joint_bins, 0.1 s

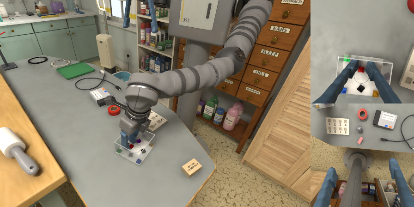R joints 101 36 -75 118 -119 132 -148, 400 -115 332, 0 0 -100, 8 -100 0, 124. L joints 64 5 -51 42 91 -102 -29, 688 52 22, 1 -26 -96, -100 -4 0, 20. Camera 977 344 495, -67 -44 -60, -56 83 3

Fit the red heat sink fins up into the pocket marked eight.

128 128 128 128 128 128 128 255 128 128 128 128 128 128 128 40
